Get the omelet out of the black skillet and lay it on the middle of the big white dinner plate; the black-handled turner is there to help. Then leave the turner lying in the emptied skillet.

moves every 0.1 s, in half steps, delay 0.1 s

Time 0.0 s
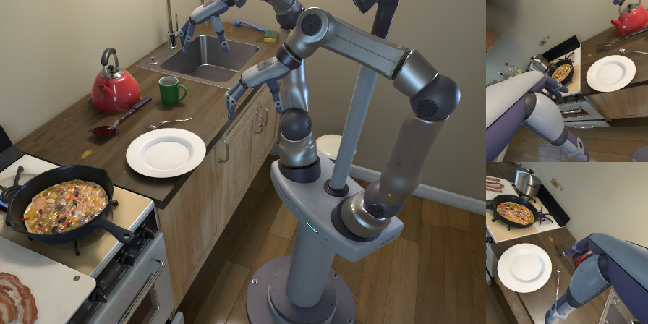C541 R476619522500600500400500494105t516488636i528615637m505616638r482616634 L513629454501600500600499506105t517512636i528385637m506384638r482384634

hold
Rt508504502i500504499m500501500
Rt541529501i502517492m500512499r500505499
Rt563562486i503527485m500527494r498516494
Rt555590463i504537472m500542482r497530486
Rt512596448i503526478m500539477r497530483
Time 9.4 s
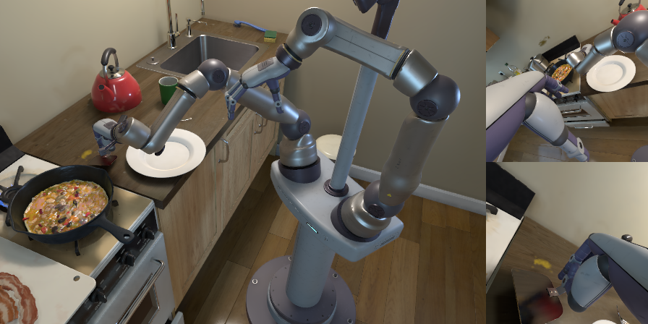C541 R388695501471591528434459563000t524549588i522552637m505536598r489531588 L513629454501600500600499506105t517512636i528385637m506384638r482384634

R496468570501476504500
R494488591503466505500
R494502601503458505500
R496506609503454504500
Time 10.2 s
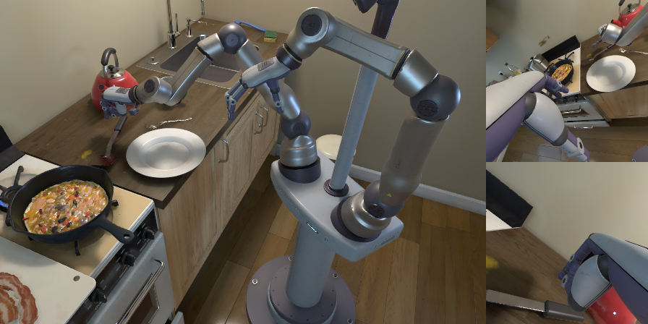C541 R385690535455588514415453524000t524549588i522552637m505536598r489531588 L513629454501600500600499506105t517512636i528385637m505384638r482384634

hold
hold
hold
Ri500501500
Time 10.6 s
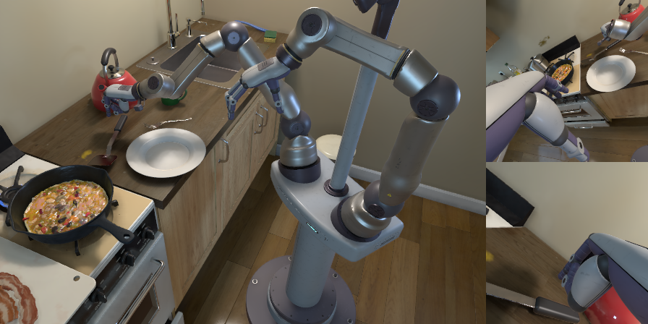C541 R385690538455588512414453521000t524549588i522552637m506536598r489531588 L513629454501600500600499506105t517512636i528385637m505384638r482384634

Rt505506503i501512503m500502504r500500502
Rt521522509i505550504m500527532r499511522
Rt532538507i508582488m500585541r496552546
Rt533547498i509586469m500616515r492599534
Rt519546483i507560464m500603482r490609500
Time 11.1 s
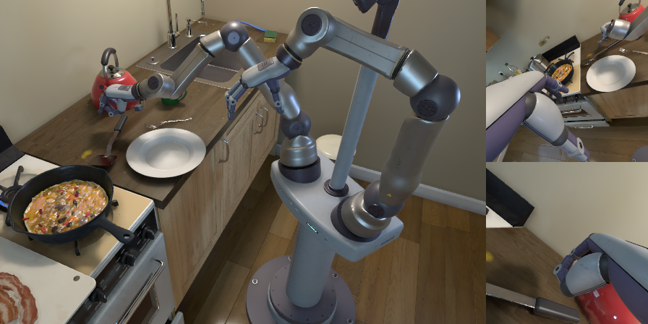C541 R385690538455588512414453521010t550576599i529616637m505588641r487559626 L513629454501600500600499506105t517512636i528385637m505384638r482384634

Rt506531481i503528476
Rt496516486i501506494m500514488
Rt494505495i499493507m500498501r499512489
Rt501499501i497473518m500483512r500497502
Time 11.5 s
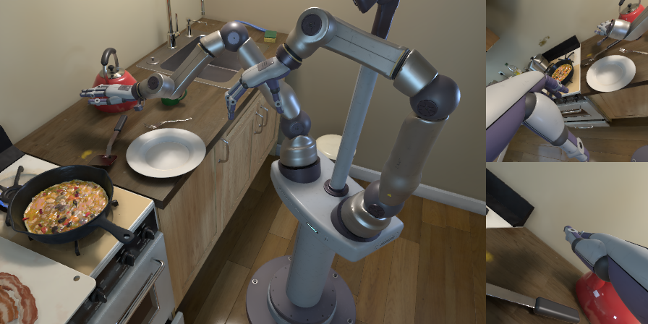C541 R385690538455588512414453521030t562614580i533657608m506665617r479653614 L513629454501600500600499506105t517512636i528385637m506384638r482384634

Rt507495504i496459518m500460517r503475514
Rt509492507i495454510m500451513r504456516
Rt508493505m500457505r504457510
Rm500476499r503466501
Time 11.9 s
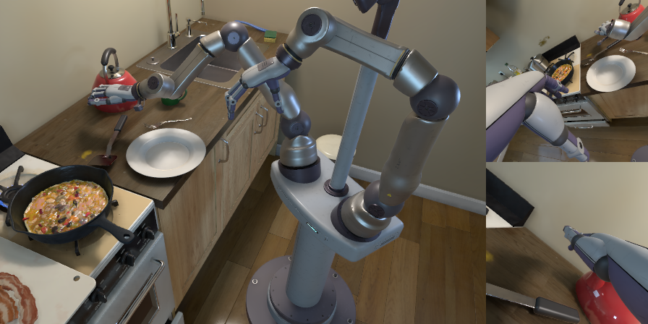C541 R385690538455588512414453521000t567610584i529617628m506628634r481630626 L513629454501600500600499506105t517512636i528385637m505384638r482384634

Rt502497502i499492498m500489499
Rt500499501
hold
Ri500499500 Lt519490502i501492497m500496500r500499500
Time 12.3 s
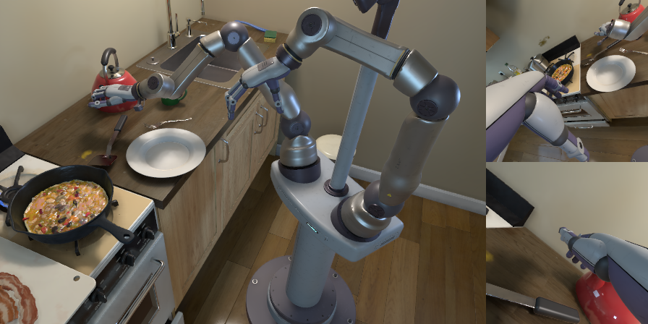C541 R385690538455588512414453521000t571605588i527598626m506603634r484597627 L513629454501600500600499506105t517512636i528385637m505384638r482384634

Lt552458496i503477488m500486497r499491497
Lt565425477i504468480m500468492r498481493
Lt541404455i504466473m500457480r497470485
Lt496411450i503478479m500467481r497467478
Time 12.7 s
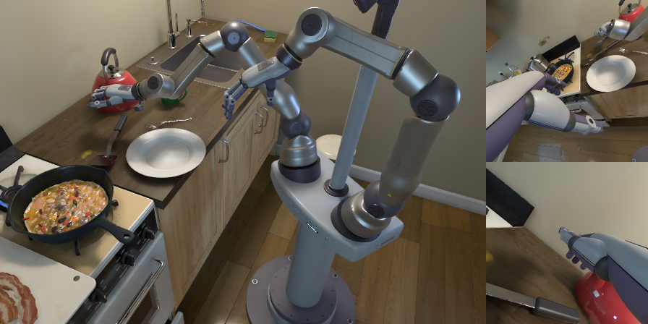C541 R385690538455588512414453521000t571605588i527598626m506603634r484597627 L513629454501600500600499506083t580459625i531358623m506361634r481370629

Lt476444466r498482487
Lt480477487m500491492r499489490
Lt489494498i500499498m500495495r499494493
R498500500i499490499m500488498r501489499 L498502500t497497498m500495495
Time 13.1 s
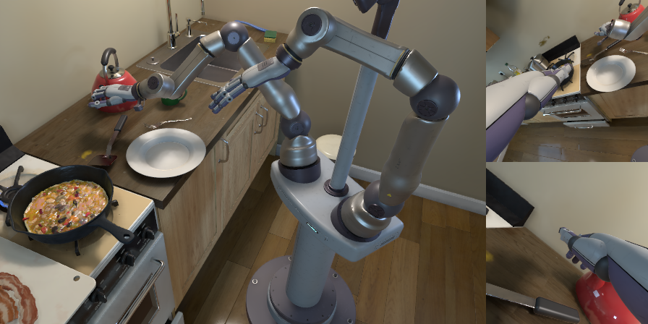C541 R385690538455588512414453521000t571605588i527598626m505603634r484597627 L513629454501600500600499506034t565388583i533342606m505334615r478344611

R496500501500498500500i498482497m500480496r502481497 L487510507t497499500
R493500504i499488498m500487498r501487498 L470524514502500502500m500498498
R489500504500496500500m500495499 L446544527507502503500t499499500
R489500504t498501500i500495498m500494498r500495498 L426560536509502502500
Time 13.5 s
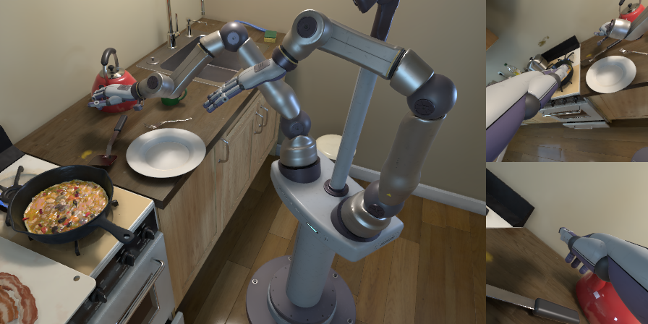C541 R384690538455588512414453520000t571605588i526583624m505587631r485581625 L508632456500600501600500506034t561386583i533341606m505330611r478340606

R489500504500496500500t496502499i499494498r500494498 L411572543509502502500
R490500502500496500500t496502499i499493498m500493497r501494498 L407574546509502504500
Rt502499500i500499500m500499500r500498499 L407574546509502504500
L407576546509502506500
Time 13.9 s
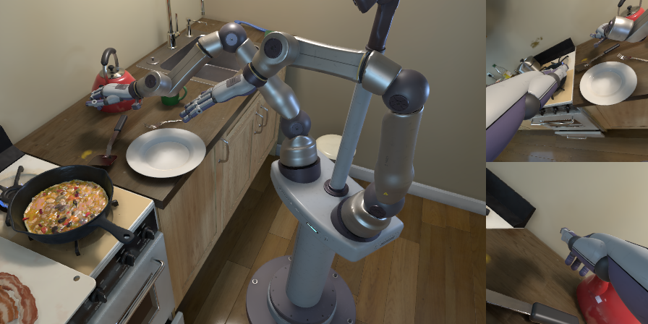C541 R382690539454588510413453518000t567607587i525578622m505581629r486576623 L492646464499600507600501504034t561386582i533341606m505330611r478340606

Rr500501500 L407574546509500506500
L407574546509500504500
L405576546509502504500
L405576546509502506500
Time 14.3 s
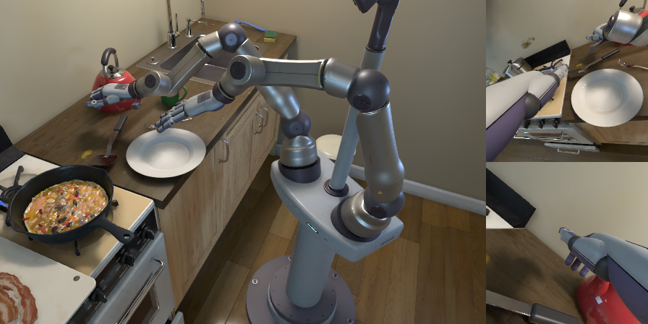C541 R382690539454588510413453518000t571605587i525578622m506581629r486576623 L472662474497599513600503504034t561386582i533341606m506330611r478340606

L405574546509502506500
L405574546509502506500
L406574542509500504500
L411570535507500505500
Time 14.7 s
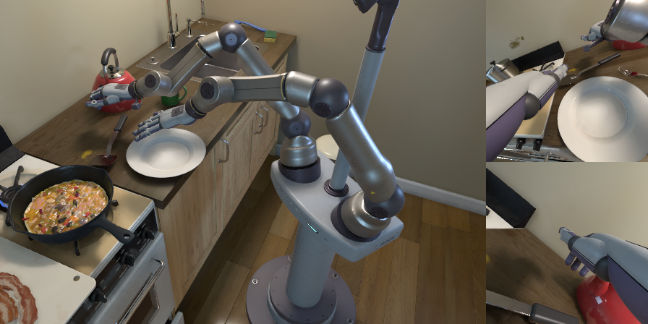C541 R382690539454588510413453518000t571605587i525578622m505581629r486576623 L449681485494598520600506502034t561386582i533341606m505330611r478340606

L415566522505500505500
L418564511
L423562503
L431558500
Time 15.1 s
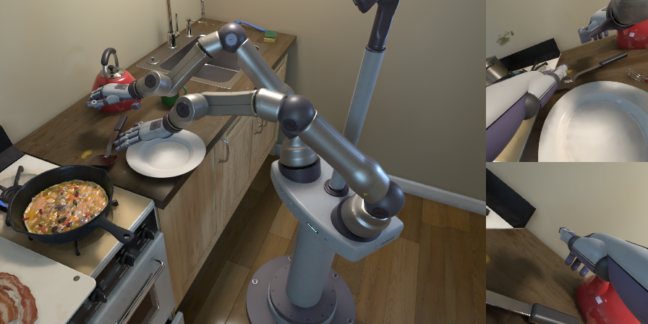C541 R382690539454588510413453518000t571605587i525578622m506581629r486576623 L433694489492597523600507502034t561386582i533341606m505330611r478340606

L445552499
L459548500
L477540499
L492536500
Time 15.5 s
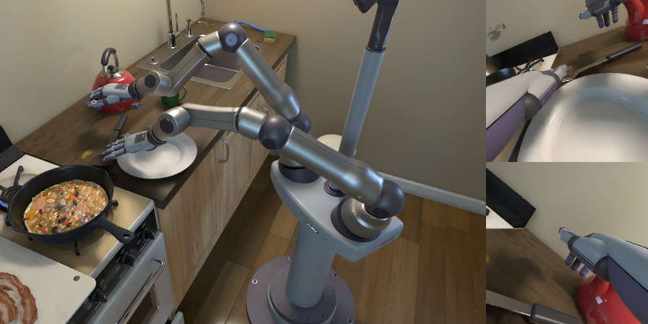C541 R382690539454588510413453518000t571605587i525578622m505581629r486576623 L420707489492597523600508502034t561386582i533341606m505330611r478340606

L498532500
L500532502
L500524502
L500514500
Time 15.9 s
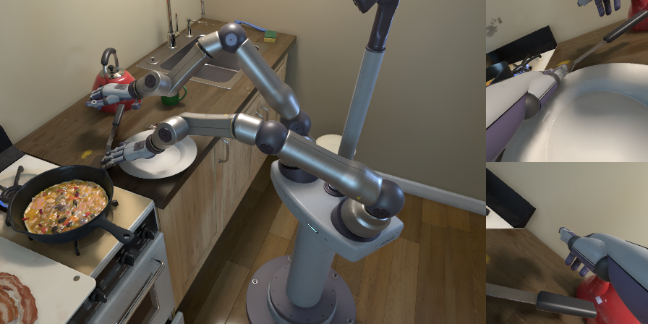C541 R382690539454588510413453518000t571605587i525578622m505581629r486576623 L420714489492597523600508502034t561386582i533341606m505330611r478340606

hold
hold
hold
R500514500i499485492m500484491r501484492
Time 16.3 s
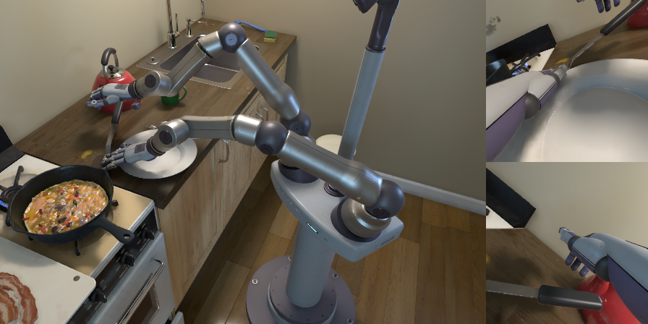C541 R382690539454588510413453518000t571605587i525578622m506581629r486576623 L420715489491597523600508502034t561386582i533341606m505330611r478339605

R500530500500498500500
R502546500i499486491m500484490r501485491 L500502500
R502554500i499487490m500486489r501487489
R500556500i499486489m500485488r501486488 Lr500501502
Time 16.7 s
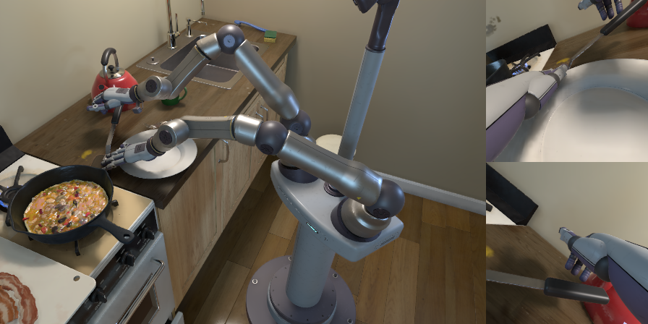C541 R382696539454588510413453517000t571605587i524564614m505565620r487560615 L420715489491597523600509502034t561386582i533341606m506330611r478339605

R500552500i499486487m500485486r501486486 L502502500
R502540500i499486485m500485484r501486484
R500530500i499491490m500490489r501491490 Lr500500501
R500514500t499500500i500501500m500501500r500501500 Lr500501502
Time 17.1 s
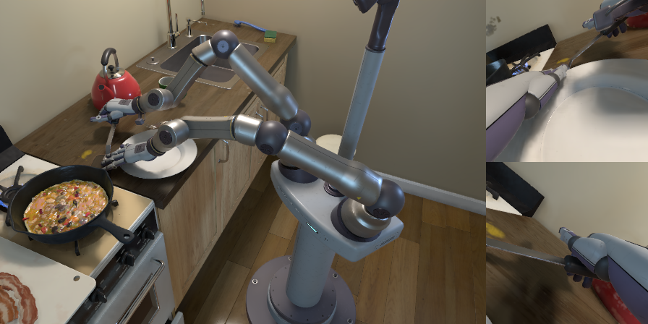C541 R382706539454588510413453517000t571605587i523546599m505546604r488543598 L420715489491597523600509502034t561386582i533341606m506330611r478339605

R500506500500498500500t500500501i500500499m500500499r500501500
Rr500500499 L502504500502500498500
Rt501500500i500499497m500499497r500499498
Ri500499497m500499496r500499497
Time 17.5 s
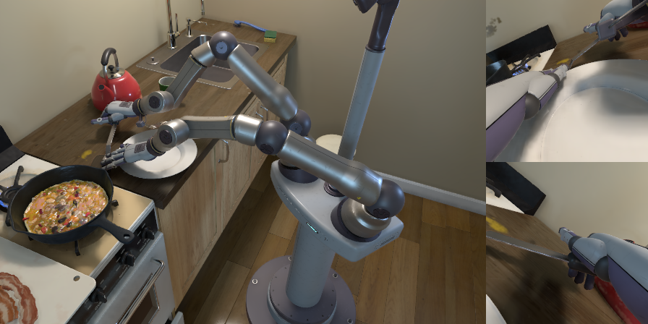C541 R382708539454588509413453516000t571605588i523543595m505543599r488540594 L420714489491597523600509502034t561386582i533341606m506330611r478338605

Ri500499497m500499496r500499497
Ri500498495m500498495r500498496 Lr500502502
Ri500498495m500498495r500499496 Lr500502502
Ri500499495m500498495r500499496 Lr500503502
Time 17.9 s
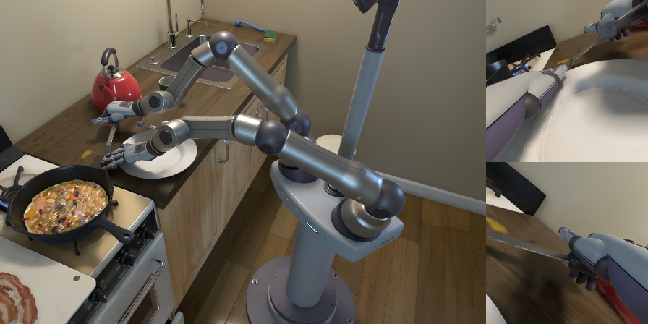C541 R382708539454588509413453516000t571606588i523541589m506541593r488538590 L420714489491597523600509502034t561386582i533341606m506330611r478338605

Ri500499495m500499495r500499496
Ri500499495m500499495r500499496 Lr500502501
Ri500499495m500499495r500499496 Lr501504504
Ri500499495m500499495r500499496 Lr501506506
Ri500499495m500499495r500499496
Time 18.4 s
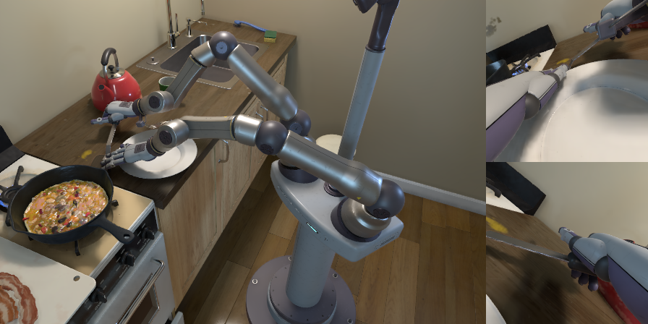C541 R382708539454588509413453516000t571606588i523539584m506539588r488537584 L420714489491597523600509502034t561386582i533341606m505330611r478339604

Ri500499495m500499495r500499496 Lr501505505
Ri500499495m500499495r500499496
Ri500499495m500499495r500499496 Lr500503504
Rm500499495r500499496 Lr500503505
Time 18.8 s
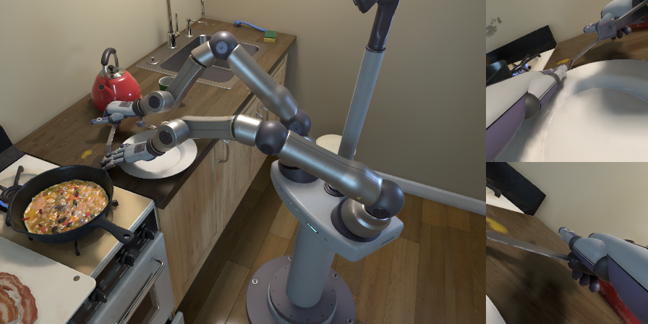C541 R382708539454588509413453516000t571606588i523537581m506536585r489535582 L419714489491597523600509502034t561386582i533341606m506330611r478340605

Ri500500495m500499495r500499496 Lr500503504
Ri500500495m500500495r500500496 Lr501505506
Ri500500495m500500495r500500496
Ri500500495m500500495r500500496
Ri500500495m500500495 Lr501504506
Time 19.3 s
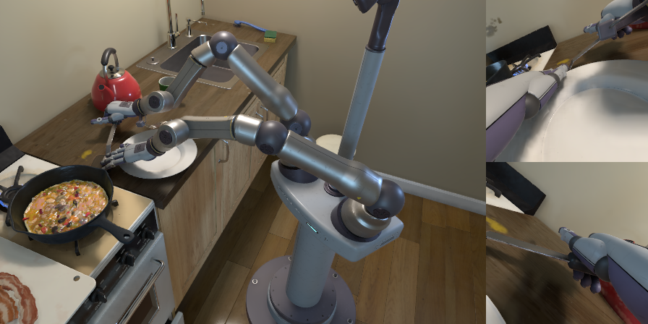C541 R382708539454588509413453516000t571606588i523535578m506534581r489533579 L419714489490597523600509502034t561386582i533341606m505330611r478340606

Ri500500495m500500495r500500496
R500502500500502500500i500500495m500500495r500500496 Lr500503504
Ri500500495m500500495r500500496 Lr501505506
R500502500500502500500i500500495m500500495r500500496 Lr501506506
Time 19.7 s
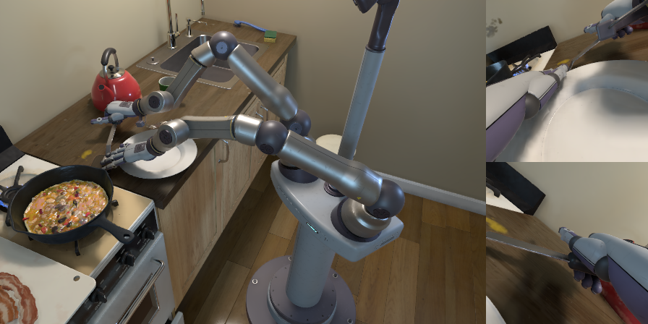C541 R382708539454588510413453517000t571606587i522533576m505532579r489532578 L419714489490597523600510502034t561386582i533341606m505330611r478340607

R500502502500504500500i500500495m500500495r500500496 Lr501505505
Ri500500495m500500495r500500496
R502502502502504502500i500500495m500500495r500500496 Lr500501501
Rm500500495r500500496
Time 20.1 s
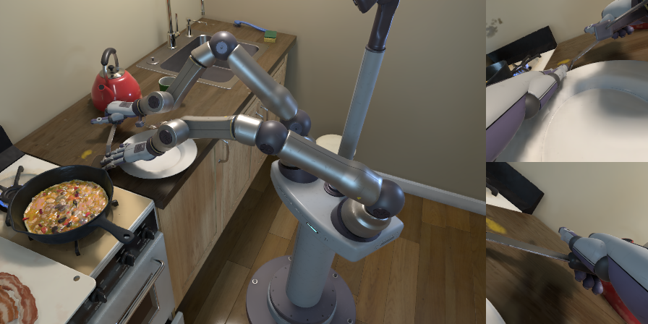C541 R383708539454588511414453519000t571606587i522532573m505531576r489531575 L419714489490597523600510502034t561386582i533341606m506330611r478341607

R500502500500502500500i500500495m500500495r500500496
Rm500500495r500500496 L504498499
Rm500500495r500500496 L504488499
R500500500i500501500m500501500r500501500 L508470500
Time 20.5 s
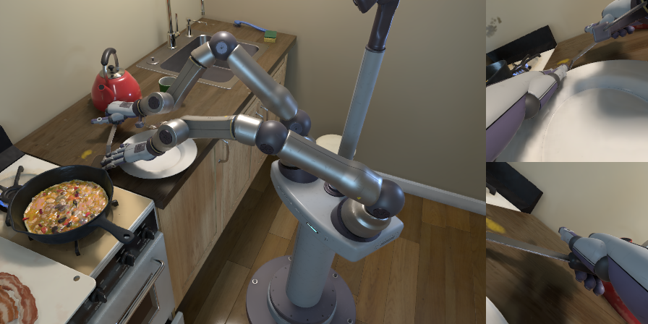C541 R383708539454588511414453520000t571606587i522531572m505529572r489529573 L420713489491597523600509502034t561386582i533341606m506330611r478341607

Ri500500497m500500496r500500497 L517452503r500501501
Ri500500496 L537434501r500498498
L555424501
Rm500501496r500500497 L576418501
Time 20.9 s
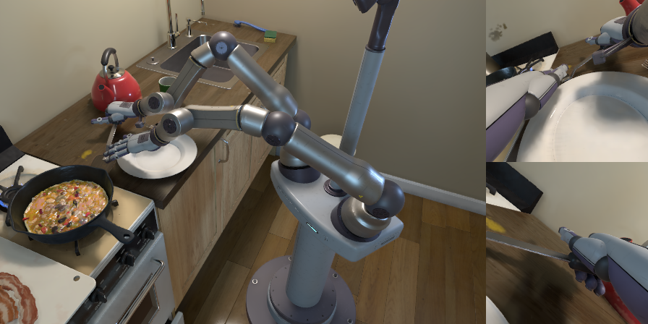C541 R383708539454588511414453520000t571606587i522531572m505528570r489529572 L425702489491597524600508502034t561386582i533341606m505330611r478340607

Rm500501496r500500497 L590418500
L598420492
Rm500501496r500500497 L600430480500498498500
Rm500501496r500500497 L598440461497494496500
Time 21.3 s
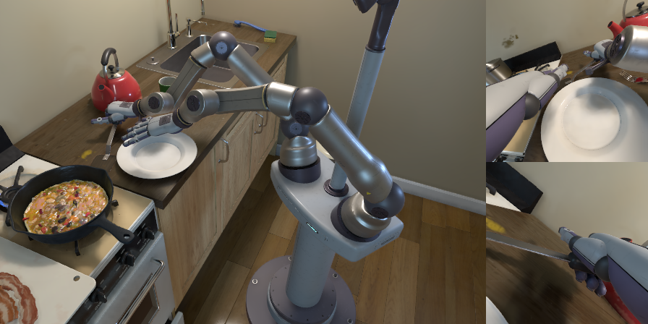C541 R383708539454588511414453520000t571606587i522531572m506527568r489528570 L448683487491597523600509503034t561386582i533341606m505330611r478340606

L587456447497490495500
Rm500501496r500500497 L554478462
L520494486
Rm500501496r500500497
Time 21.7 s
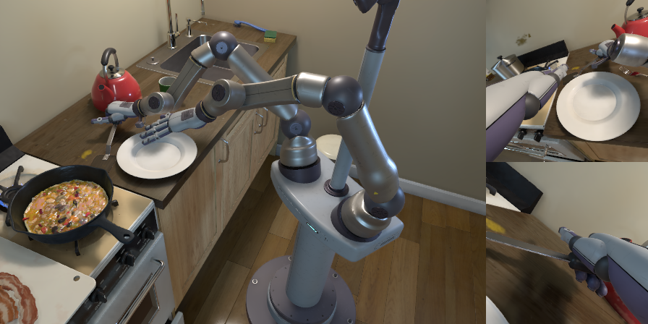C541 R383708539454588511414453520000t571606587i522531572m505527566r489527568 L460677480491597522599507508034t561386582i533341606m505330611r478340606

Rr500500497
Rm500501496
Rr500500497
R498498500 L520492480498496500500
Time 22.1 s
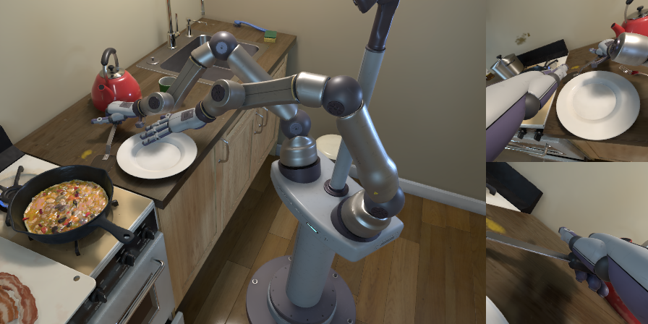C541 R383708539454588511414453520000t571606587i522531571m506526564r489526566 L460677480492597522600506507034t561386582i533341606m506330611r478340606

R498494500r500500497 L558482445498490498500
R498484498 L586472419497486496500
R494474499r500501497 L590472412495486495500
R492464500i500501500m500501501r500501501 L592472412495486495500
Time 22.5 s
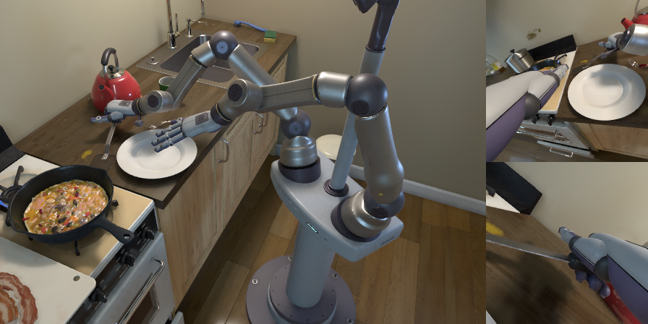C541 R382706539454588511414453520000t571606587i522531571m505526564r489526564 L473672468492598519599506515034t561386582i533341606m506330611r478340606

R491454498502500500500 L592472412495484495500
R493438495507502503500m500502500 L594472411495484495500
R495426487511502504500i500501499m500502500r500501500 L592472412495486495500
R500408480519502504500i500500493m500501496r500500494 L592472412495486495500
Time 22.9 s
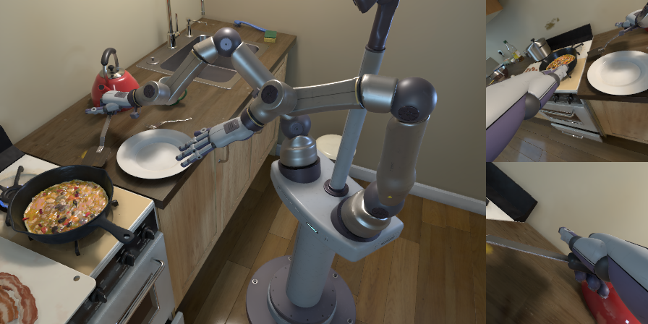C541 R380692538453587516415451518000t571606587i522531573m506527566r489526566 L496665446492599515596504527034t561386582i533341606m506330611r478340606

R505392473528504507500 L592472412495484495500
R507384466532504508500 L594472411495484495500
R510388459534504507500m500502497r500501496 L592472412494486493500
R510390451538504506500r500501496 L592472412494486493500
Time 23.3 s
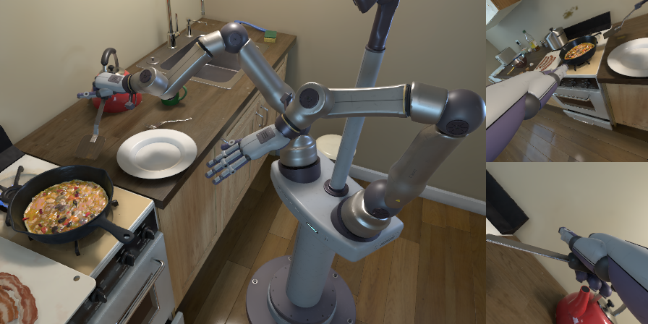C541 R382671533450580534417445510000t571606587i522530571m505526564r489525562 L514660430493599511593502537034t561386582i533341606m506330611r478340606

R512392438540504508500r500501496 L594472409495486495500
R514400428543506510500r500501496 L594470411495484495500
R515410421545506511500r500501496 L592470412493484495500
R513416412547506511500r500501496 L594470409493486495500
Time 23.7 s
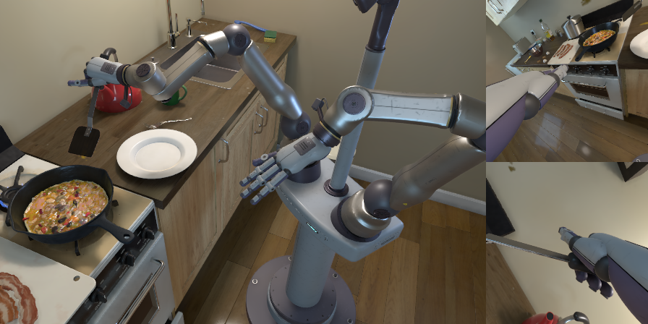C541 R384648520448562559421439494000t571606587i522530571m506526564r489524560 L534654411495600507588501547034t561386582i533341606m506330611r478340606

R511426406547506509500r500501496 L593472414495486495500
R512436398547504509500r500501496 L590472412494484493500
R513442393547504511500r500501496 L592470412495484495500
R510450390547506511500r500501496 L587472417495486495500
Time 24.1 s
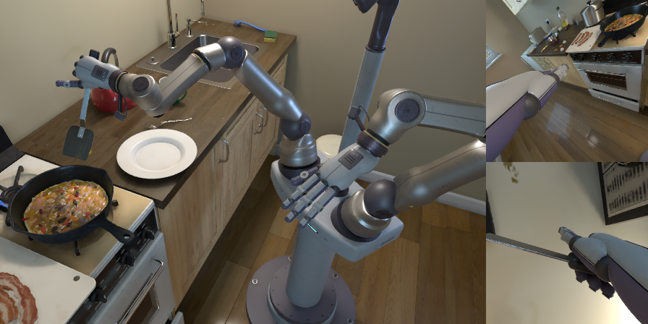C541 R388629497447530579425439473000t571606587i522530571m506526564r489524557 L557647389497600503582501558034t561386582i533341606m506330611r478340606

R511460383547506511500r500501496 L580474424495488495500
R509472384547504511500r500501496 L560480443495490495500
R510480381549504510500 L541488461
R508490388545504511500 L520494480498496498500
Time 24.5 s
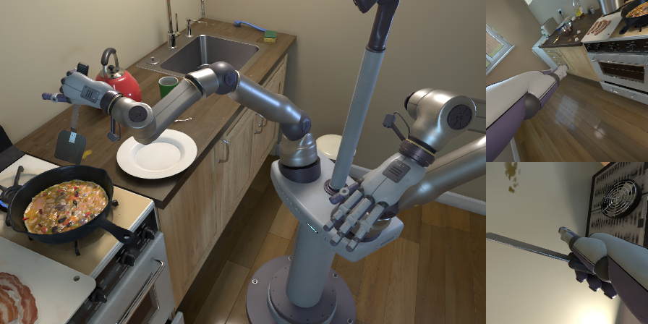C541 R390621471450496586428447456000t571606587i522530570m506526564r489523554 L571643377499600500577500563034t561386582i533341606m505330611r478340606

R508498398541504510500
R506500421530504508500r500502498
R503500446522502506500
R502500471 L500500500
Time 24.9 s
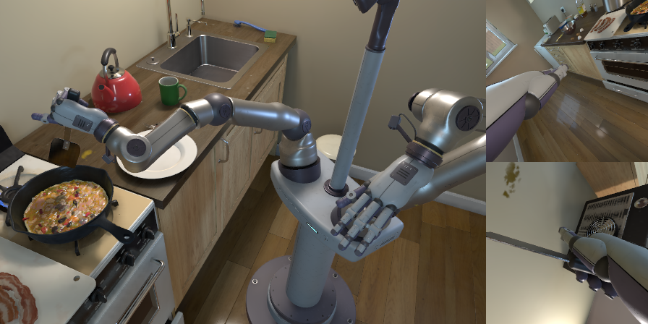C541 R392619454453475584429454447000t571606587i522530570m505526564r489523554 L572642375500600500577500564034t561386582i533341606m505330611r478340606

R500498492504500501500
hold
hold
R500500500500498500500
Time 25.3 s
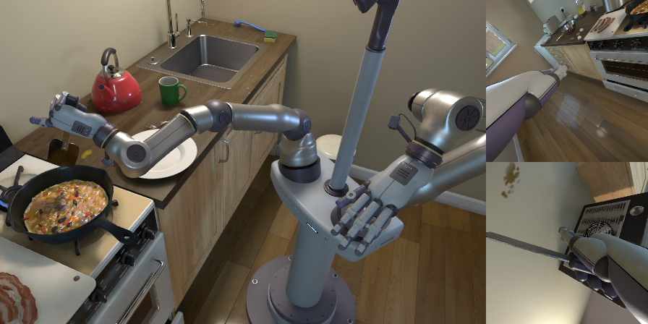C541 R392619452453471584429455445000t571606587i522530570m506526564r489523554 L572642375500600500577500564034t561386582i533341606m505330611r478340606

hold
hold
hold
R498508502500500498500
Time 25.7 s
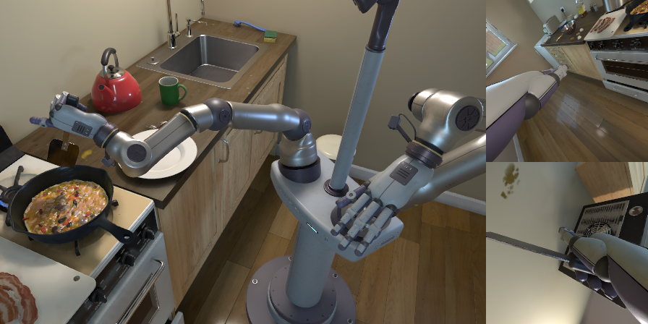C541 R392619452453471583430455445000t571606587i522530570m506526564r489523554 L572642375500600500577500564034t561386582i533341606m505330611r478340606

R496518503499500496500
R495528505499498494500
R495536507498498492500
R497532515
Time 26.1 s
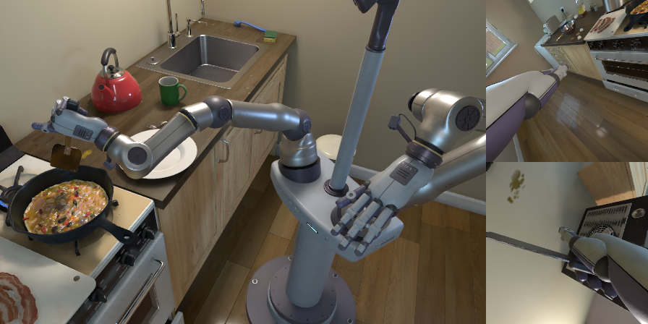C541 R391625453451474583428458444000t571606587i522530570m505526564r489523554 L572642376500600500577500564034t561386582i533341606m505330611r478340606

R500528518500500498500
R501522524500500498500
R502520522
R501522514
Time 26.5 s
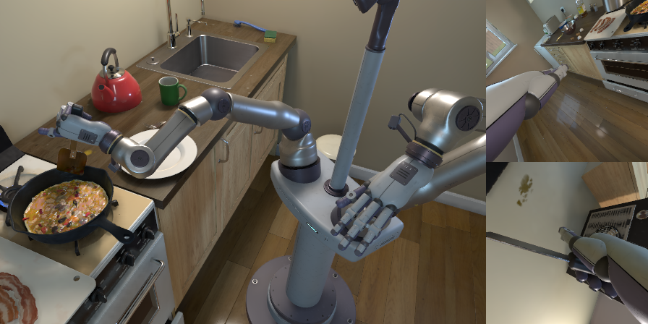C541 R391631458450474583428459444000t571606587i522530570m505526564r489523554 L572642375500600500577500564034t561386582i533341606m505330611r478340606

R499524506
R500520502
R500514500
hold
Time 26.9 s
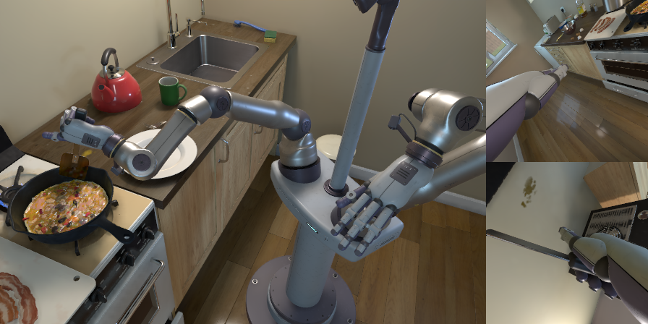C541 R391634458450475583428459444000t571606587i522530570m506526564r489523554 L572642375500600500577500564034t561386582i533341606m506330611r478340606

hold
hold
R500502500
R500504498
R499508496
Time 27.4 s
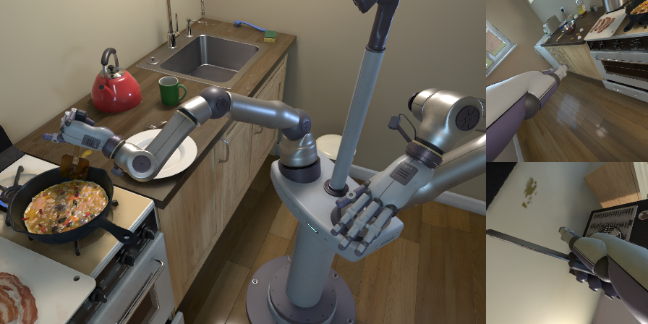C541 R391635458450475583428459444000t571606587i522530570m505526564r489523554 L572642375500600500577500564034t561386582i533341606m505330611r478340606

R500508498
R500508498
R499510496
R499510496
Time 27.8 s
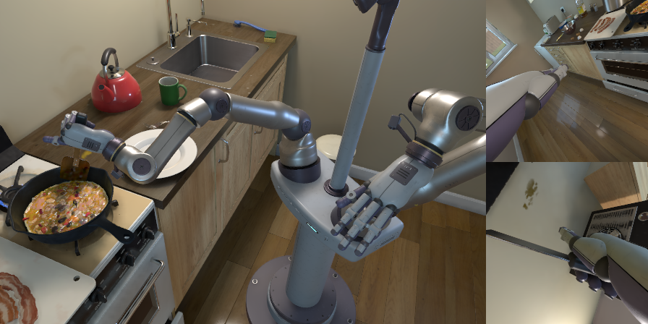C541 R391637457450475583428459444000t571606587i522530570m505526564r489523554 L572642375500600500577500564034t561386582i533341606m506330611r478340606

R498498502
hold
hold
hold
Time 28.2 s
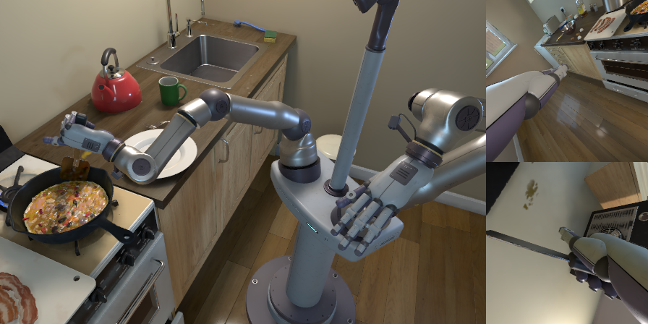C541 R391637457450475583428459444000t571606587i522530570m506526564r489523554 L572642376500600500577500564034t561386582i533341606m505330611r478340606

hold
R500500500
R501500504
R498502513496500501500
R499504523488500500500
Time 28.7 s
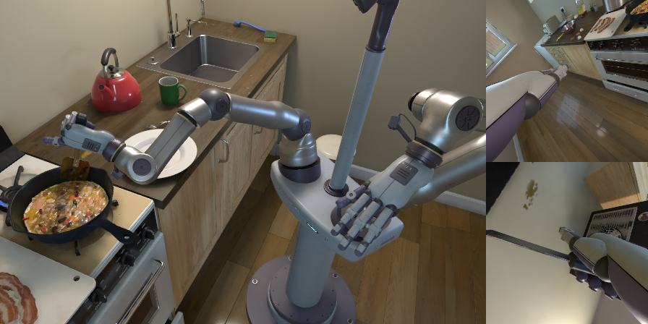C541 R391637458450476583428458444000t571606587i522530570m506526564r489523554 L572642375500600500577500564034t561386582i533341606m506330611r478340606

R497506535482502500500
R496508542477502499500
R495510546475500499500
R497514547473500499500
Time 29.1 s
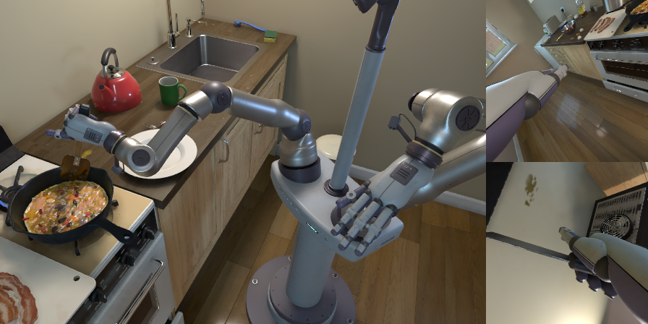C541 R391638465450489586428451451000t571606587i522530571m505526564r489523554 L572642375500600500577500564034t561386582i533341606m506330611r478340606

R497520547469502498500
R497526547467502497500
R497534547465500497500
R495540544462500495500
